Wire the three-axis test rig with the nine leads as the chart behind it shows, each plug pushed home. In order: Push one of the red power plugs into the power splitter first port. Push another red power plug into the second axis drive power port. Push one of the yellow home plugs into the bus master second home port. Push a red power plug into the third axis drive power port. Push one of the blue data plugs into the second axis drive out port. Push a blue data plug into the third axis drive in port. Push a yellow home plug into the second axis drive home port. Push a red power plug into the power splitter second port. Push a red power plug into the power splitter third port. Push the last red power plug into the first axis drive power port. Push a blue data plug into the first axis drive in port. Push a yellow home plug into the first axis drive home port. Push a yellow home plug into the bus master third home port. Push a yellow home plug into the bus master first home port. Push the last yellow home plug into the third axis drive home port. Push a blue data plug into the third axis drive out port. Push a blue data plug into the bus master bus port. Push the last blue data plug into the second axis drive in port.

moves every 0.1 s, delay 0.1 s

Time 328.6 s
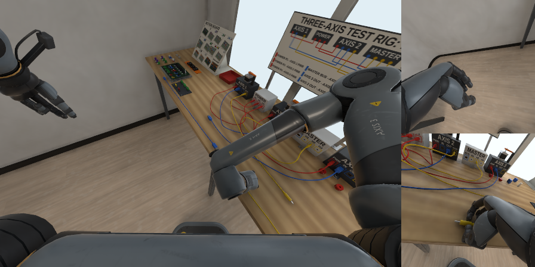C551 R537641304491597524599505516006t517531606i525562607m506543574r487540566e580544311 L398569329525597499588477458020t516472624i525435624m506435624r487459566e373530237

R500500500
Rt500496502i500504502m500500501
Ri500503502
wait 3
R500501500t500499501i500501501
R501501499t500504500i500496500
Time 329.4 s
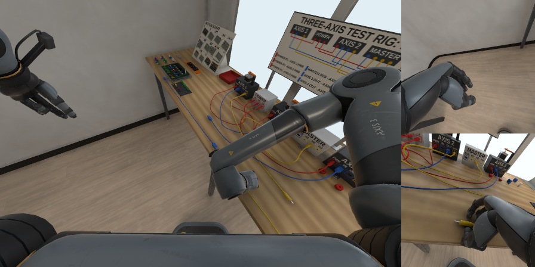C551 R537641304491597524599505516011t517527607i526565609m506543575r487540566e580543311 L398569329525597499588477458020t516472624i525435624m506435624r487459566e373530237

hold
Ri500495500
Ri500495500
Rt500502500i500495500
Rt500497500i500495500
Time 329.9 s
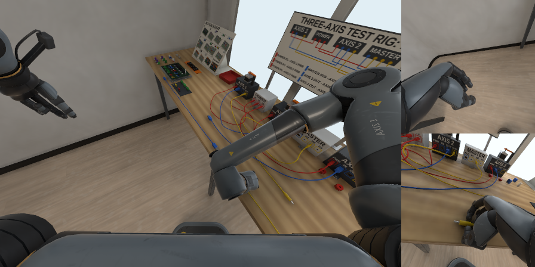C551 R537641304491597524599505516003t518532607i525559609m506543575r487540566e580543311 L398569329525597499588477458020t516472624i525435624m506435624r487459566e373530237

Ri500495500
Ri500496500
R500500500i500496501
Ri500498500
Rt500503500i500498499m500500499
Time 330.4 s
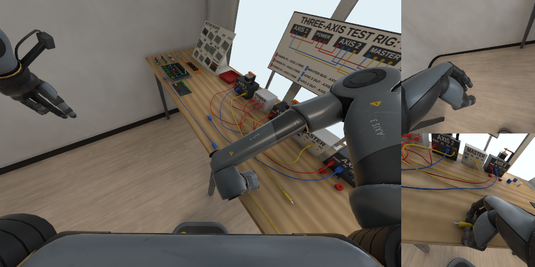C551 R537641304491597524599505516004t518528607i524553609m506543575r487540566e580543311 L398569329525597499588477458020t516472624i525435624m506435624r487459566e373530237

Rt501506498i500496497m500500497r500500497
Rt501508497i500495496
Rt501506498i500496497m500500497r500500497
Rt500504500i500496499m500500497r500500497
R500500500t500502500i500497499m500500497r500500497
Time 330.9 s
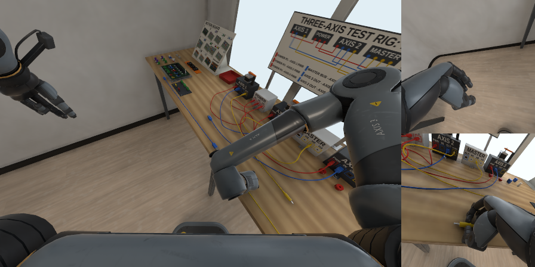C551 R537641304491597524599505516000t518531607i524552608m506544571r487540563e580543311 L398569329525597499588477458020t516472624i525435624m506435624r487459566e373530237

R500498500t500504499i500496498m500500497
R500495500t501505498i500495497m500500497r500500497
R499490502t501504499i500496498m500500497
R497486506t501505499i500495498m500500497r500501497
R495481512m500500497
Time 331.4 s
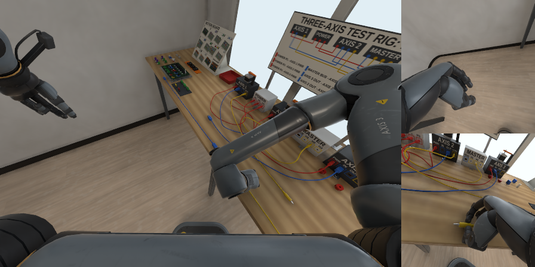C551 R537637305491597524599505516000t517531607i524552609m506544567r487540559e581540310 L398569329525597499588477458020t516472624i525435624m506435624r487459566e373530237

R494475519t501505498
R493477528501500500500m500501498r500501499
R492483538503501500500
R492491545504502500500
R492497547505503500500
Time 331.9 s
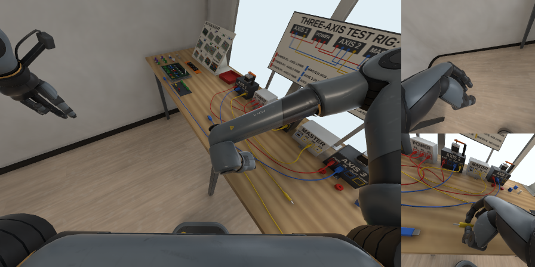C551 R533627322491596528599505515000t517532607i524552609m506545564r487542557e582533308 L398569329525597499588477458020t516472624i525435624m506435624r487459566e373530237

R493501548505503500500
R493501547505502500500t501506498i499494497r500501499
R493501547505502500500t501507497i499493496
R493501547506503500500t502508497r500501500
R493501547506503500500t502509496i499492494
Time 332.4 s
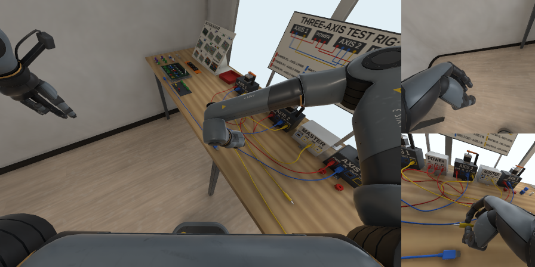C551 R529627348493593536599503510000t517532607i524552609m506545564r486543556e576535311 L398569329525597499588477458020t516472624i525435624m506435624r487459566e373530237

R493501547505502500500t502510496i499491494
R493501547505502501500t502511495i499490493
R493501547506502501500t503511495
R493500547506502500500
R493501547505502500500
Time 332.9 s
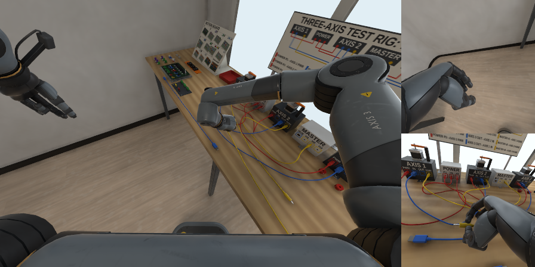C551 R525628374495589545600503505000t516532607i524551609m506545564r486543557e567541315 L398569329525597499588477458020t516472624i525435624m506435624r487459566e373530237

R493501547505503500500
R493501547506503500500
R493501547506502500500
R492501547506502500500
R493500542505502500500
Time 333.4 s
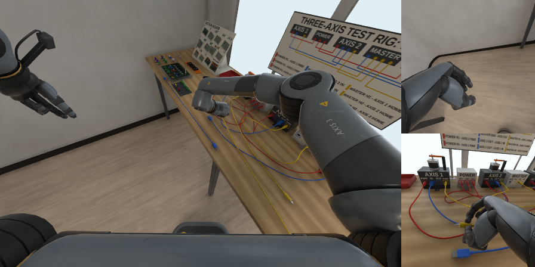C551 R522628399498585553600502500000t516532607i524551609m506545564r486543557e551550317 L398569329525597499588477458020t516472624i525435624m506435624r487459566e373530237

R494500534504501500500
R496500526504501500500
R497501517
R498500510
Rt503509496i499491494
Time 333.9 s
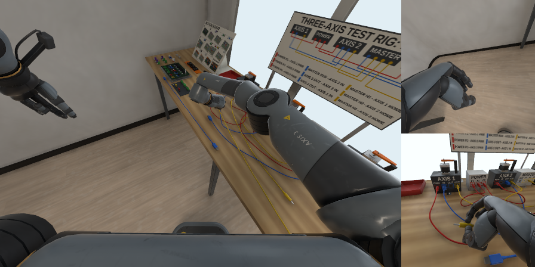C551 R520628412499583556600502498000t516532607i524551609m506545564r486543557e537559315 L398569329525597499588477458020t516472624i525435624m506435624r487459566e373530237

Rt503506498i500494496
R500500499501500501500t503505498i500495497
hold
Rt502505498
hold
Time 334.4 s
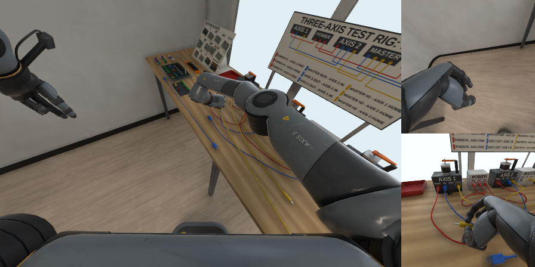C551 R520628412499582557600503498000t518532608i524552609m506545564r486543557e538558315 L398569329525597499588477458020t516472624i525435624m506435624r487459566e373530237

hold
R507496495500503501500
R516490488499506502500
R525483481499508504500
R532478475498511506500t501507497i499493496
R538475470498514507500t502508497
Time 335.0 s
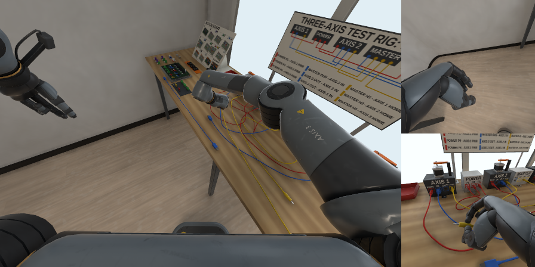C551 R528623406500583556599507489000t518532608i524552609m506545564r486543557e554549317 L398570328525597499588477458020t516472624i525435624m506435624r487459566e373530237

R541473468497515507500t502509496i499491494
R543474465497516508500t502510496
R542476463497517508500t502511495i499490493
R542483459497518509500
R541489456497519509500
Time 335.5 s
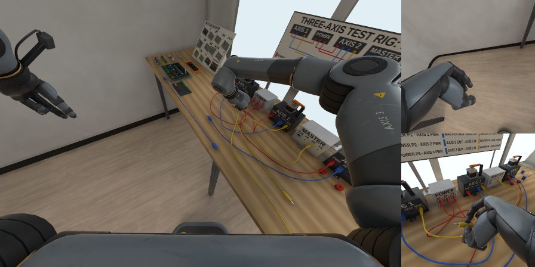C551 R549610388504585553590520461000t517532607i524552609m506545564r486543557e581537310 L398569329525597499588477458020t516472624i525435624m506435624r487459566e373530237

R539496453497519509500
R538500452496519509500
R537502452496519510500e539493467
R537502452497520510500
R537502451497520510500
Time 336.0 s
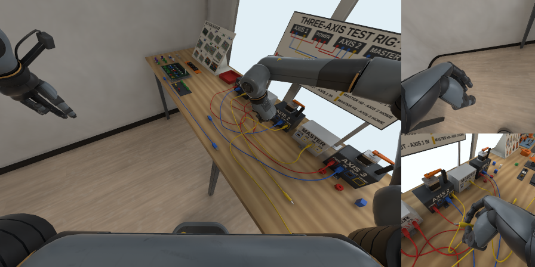C551 R570609362506588547567532433000t517532607i524552609m506545564r486543557e603533293 L398569329525597499588477458020t516472624i525435624m506435624r487459566e373530237

R538504451496519510500
R537509452496519509500
R536515452497519509500
R534521454497518509500
R532526457497517509500t503509496i499491494
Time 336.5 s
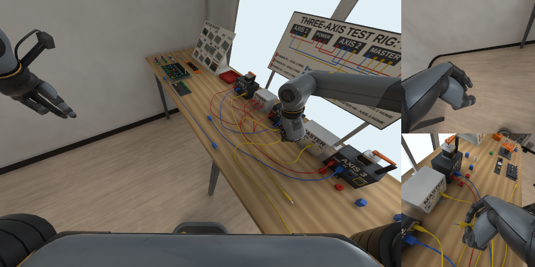C551 R589614336506591541534537413000t517532607i524552609m506545564r486543557e618533268 L398569329525597499588477458020t516472624i525435624m506435624r487459566e373530237

R526525464498514507500t503508497i500492495
R520520473498510505500t502505499i499495497m500500499r500500499
R513514483499507504500
R508509489499504502500t502505498
R504504494499502501500
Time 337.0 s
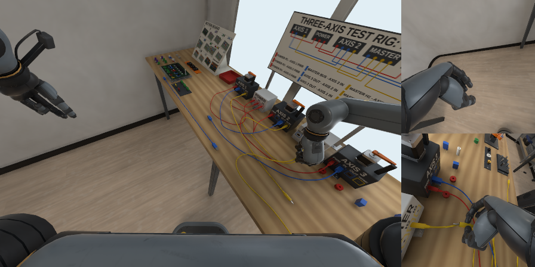C551 R600625321504593538511537408000t517532608i524552609m506545563r486543556e621533256 L398569329525597499588477458020t516472624i525435624m506435624r487459566e373530237

hold
hold
hold
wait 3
R503500502
R506500504
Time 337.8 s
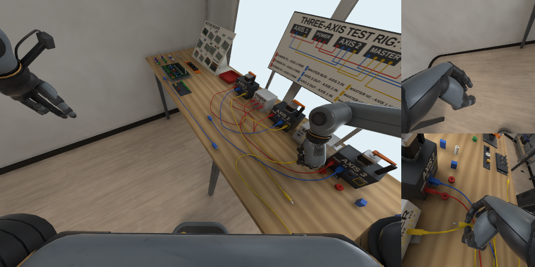C551 R601626320504593537510536407000t518532608i524552609m506545563r486543556e621533256 L398569329525597499588477458020t516472624i525435624m506435624r487459566e373530237

R506500504
R504500502
hold
hold
hold
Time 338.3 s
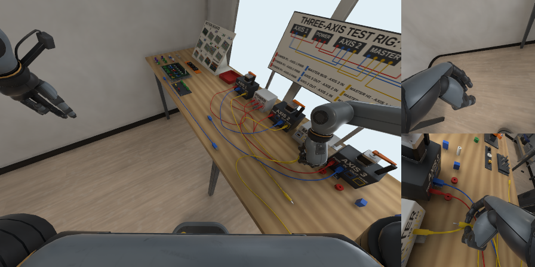C551 R603626322504593537510536407000t518532608i524552609m506545563r486543556e621533256 L398569329525597499588477458020t516472624i525435624m506435624r487459566e373530237

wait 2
R507504499501498499500
R515509499501497499500
R523512505501497499500
R528511513
R527509515500500500500
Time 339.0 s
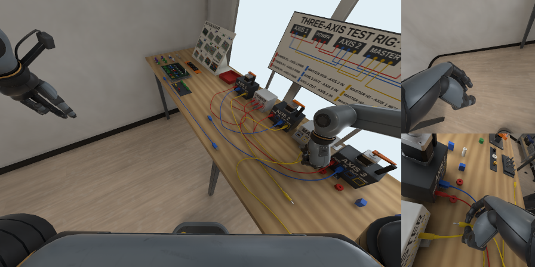C551 R611630323504592538514537408000t518532608i524552609m506545563r486543556e622534257 L398569329525597499588477458020t516472624i525435624m506435624r487459566e373530237

R523506512r500500501
R516503509t501506498i499494496
R510500506t501505498
R507500503
R505500502i500495497
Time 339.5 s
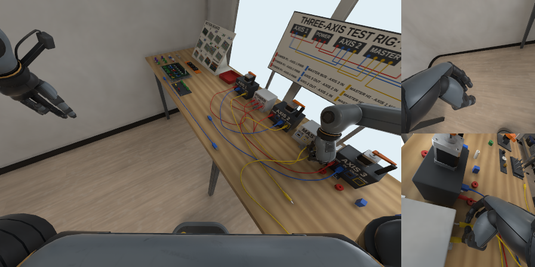C551 R620632329503593538514537408000t518532608i524552609m506545563r486543557e621536260 L398569329525597499588477458020t516472624i525435624m506435624r487459566e373530237

R504500502
R503500502
R502500501
hold
Rt502506498i500494496
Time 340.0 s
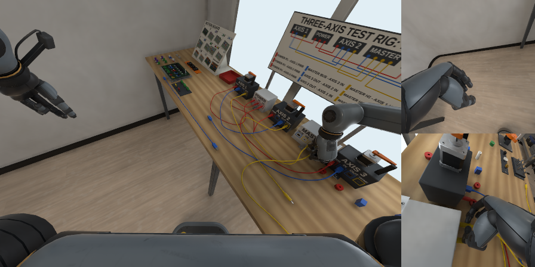C551 R622632329504593538514537408000t517532608i524552609m506545563r486543557e621536261 L398569329525597499588477458020t516472624i525435624m506435624r487459566e373530237

Rt502507497i499493495
Rt502510496i499490494m500500501
R502500501t503516493i499486490
R503500502t504520490i499482486
R503500502
R504500503t505520489i499481485
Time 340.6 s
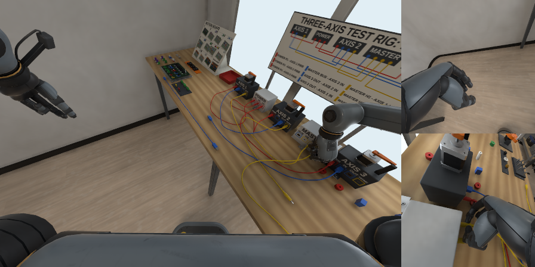C551 R622632330504593538514537408000t516533607i524552609m506545564r486543557e621536261 L398569329525597499588477458020t516472624i525435624m506435624r487459566e373530237

R506500504t505519490
R507500505
R507500505
R509500506
R510500507e498497505
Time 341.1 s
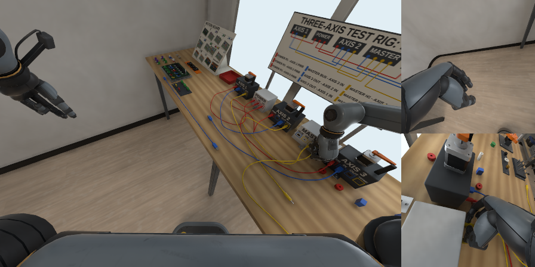C551 R624632331503593537514537408000t514535607i524552609m506545564r486543557e622537262 L398569329525597499588477458020t516472624i525435624m506435624r487459566e374530237

R511500508e498497505
R512500508t507518491i499481486e499501505
R512501508
hold
R508500506
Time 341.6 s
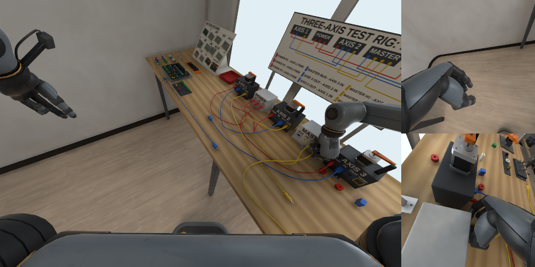C551 R626632332503593537513537408000t511536606i524552610m506545564r486543557e621537264 L398569329525597499588477458020t516472624i525435624m506435624r487459566e374530237

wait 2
R508501505
hold
Rt507513494i499485490
R506500503t502504498i499494497
R504500502t500499500i500501500
R503500501t500499500
R501501500t501498500i500502500
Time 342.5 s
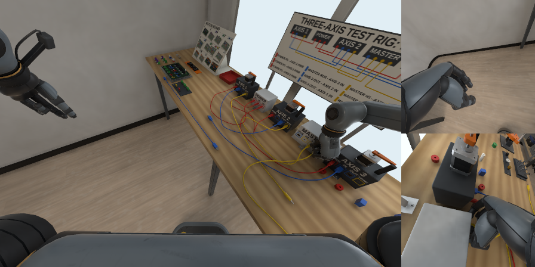C551 R626632332504592538514537408000t510535606i524553610m506545564r486543557e621536263 L398569329525597499588477458020t516472624i525435624m506435624r487459566e373530237

Rt501498500i500502500
Rt502494501i501507500m500500502r500499501
Rt505492501i501509499m500499505r500499505
Rt506493501i500507499m500500506r500497507
R500498499t504498500m500500506r500498507
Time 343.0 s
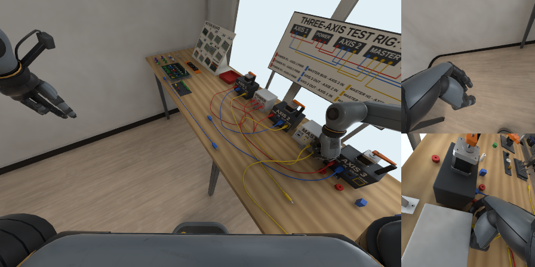C551 R626632332504592538514537408008t513528607i525561609m506544567r487542559e621536263 L398569329525597499588477458020t516472624i525435624m506435624r487459566e373530237

R500490496t504501501m500500506r500499505
R498481492500500500500t504502500r500500503
R489474485500497500500m500500503r500500502
R479471478500492500500t501501500i500499500
R468473475499486499500t499502500m500500501
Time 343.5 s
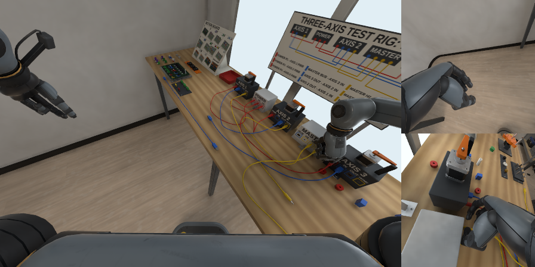C551 R623623327503592538517537409008t519529607i525563609m506544574r487540566e621532253 L398569328525597499588477458020t516472624i525435624m506435624r487459566e373530237

R461477477498480498500
R469477487498476498500
R481475497498473498500
R490473503498472498500
R493473504499472498500
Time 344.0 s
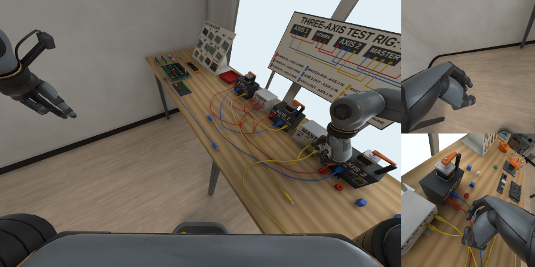C551 R608610319491593535554534423006t517530607i525562609m506544575r487540566e621528244 L398569329525597499588477458020t516472624i525435624m506435624r487459566e373530237

R493472505499473498500
R493472505499473498500
R493472506498472498500
R494473506498472498500
R494473507499473498500
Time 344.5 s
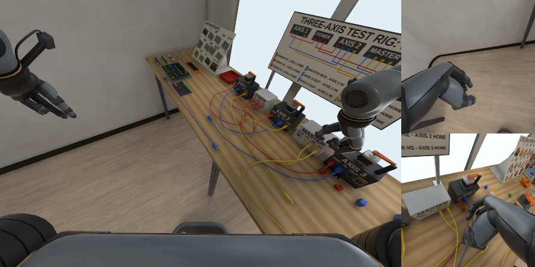C551 R604595322479595525587529459006t517530607i525562609m506544575r487540566e620526238 L398569329525597499588477458020t516472624i525435624m506435624r487459566e373530237

R493472506499473498500
R493472506499472498500
R493472506499472498500e500503493
R493472506499473498500
R493473506499474498500
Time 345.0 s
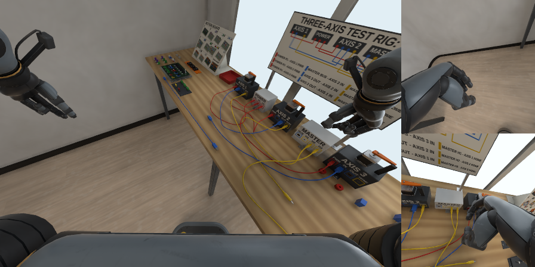C551 R600580325474596510597525507006t517530607i525562609m506544575r487540566e620526234 L398569329525597499588477458020t516472624i525435624m506435624r487459566e373530237

R494478505499477498500
R495482504500482499500
R496488503500488499500
R498492502500493499500
R499497501500496500500
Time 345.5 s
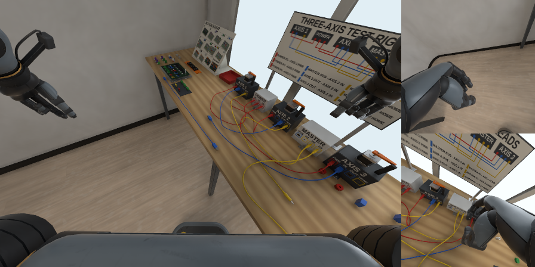C551 R598570326476597501590522538006t517530607i525562609m506544575r487540566e620526234 L398569329525597499588477458020t516472624i525435624m506435624r487459566e373530237

R500499500
hold
hold
hold
Lt500504501i500494502m500504498
Lt500516502i502481503m500515486
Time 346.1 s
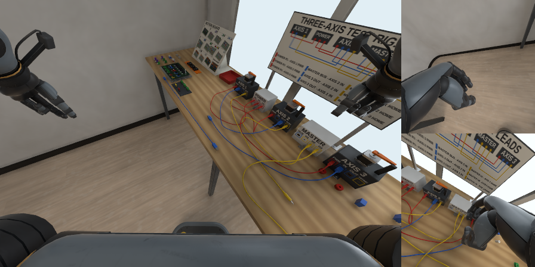C551 R598569326476597500589522540006t517530607i525562609m506544575r487540566e620526233 L398569329525597499588477458020t516472624i525435624m506435624r487459566e373530237

Lt500531500i503468501m500522467
Lt500536497i503466497m500517461
Lt500528496m500505469
Lt501515497m500501484
hold
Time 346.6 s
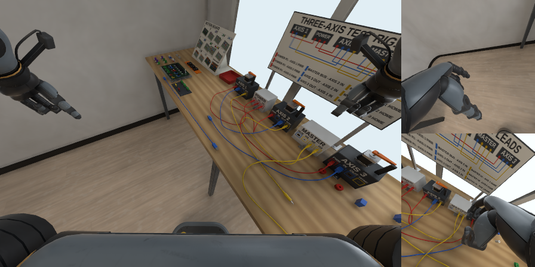C551 R598569326476597500589522540006t517530607i525562609m506544575r487540566e620526233 L398569329525597499588477458067t516510623i529397624m506456581r487459566e373530237

Li500499500m500500495
hold
Lt500499500i500503501
L502507498501501500500t500494502i499512502
L504517495502503501500t500489501i499516500
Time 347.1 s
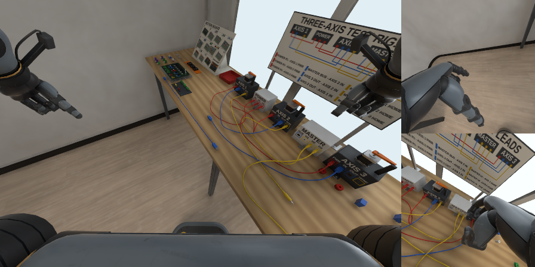C551 R598569326476597500589522540006t517530607i525562609m506544575r487540566e620526233 L398570329525597499588477458069t517512622i529396624m506456575r487459566e373531236

L507530491504505501500t500486501i499513498
L510541487505507501500t499487497i499510492
L512550484506508501500t500489491i500511485e504512474
L513556483507509502500t500487485i499511487e505513474
L514559483508510502500t500489487i499510492e506509475
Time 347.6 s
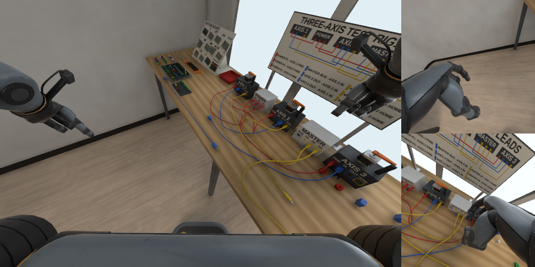C551 R598569326476597500589522540006t517530607i525562609m506544575r487540566e620526233 L403590323523597505583483446038t517493619i527420614m506456575r487459566e374536225

L515560483508510502500t500490492i499511498e505503481
L513553484507508501500t500490497i499507499e504496492
L510543487506507501500t500494499i499506499e501490499
L507530491504505501500i500504499e499497501
L504518495503503501500e499506497
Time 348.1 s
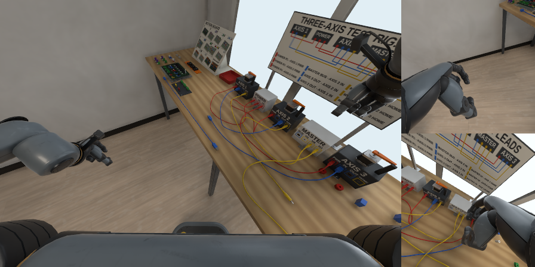C551 R598569327476597500589522540006t517530607i525562609m506544575r487540566e620526233 L409618315521597513573493432018t517478608i526432609m506456575r487459566e376535221

L502509497t500499500i500502500e500509497
L501504498t500497500
Lt500496500
Lt500499500i500501500
hold
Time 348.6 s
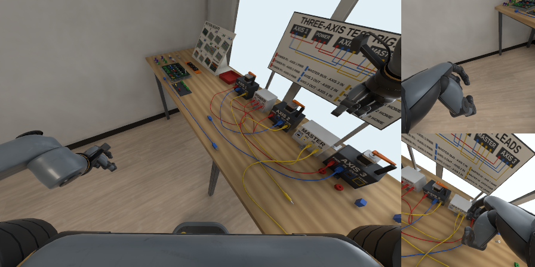C551 R598570327476597500589522540006t517530607i525562609m506544575r487540566e620526233 L410621314521597515572495431013t517475608i526434609m506456575r487459566e376537220

Lt500499499i500502499 B500500498
Lt501494498i500506498m500500497r500500498 B499500493
Lt500498500i500499501m500500499r500501500 B499500485
Li500498501m500500501 B498500477
R501500499 Lm500500502 B498500471
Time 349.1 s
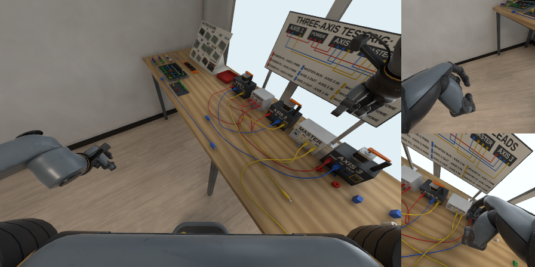C551 R598570326476597500589522540006t517530607i525562609m506544575r487540566e620526233 L410621314521597515572495431009t518472607i526436609m506456574r487460566e376537220

L501499501r500500501 B497500465
B497500459
B496500453
B495500448
R501500499 L500500500500501500500 B495500443
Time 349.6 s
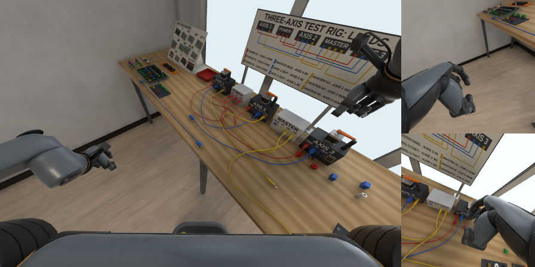C551 R598570326476597500589522540006t517530607i525562609m506544575r487540566e620526233 L410621315521597515572495431011t517473608i526435609m506456575r487460567e376537221

R501500499500501500500 B495500438
B494500432
R500500500 L501500500 B493500428
B493500424
B494500422
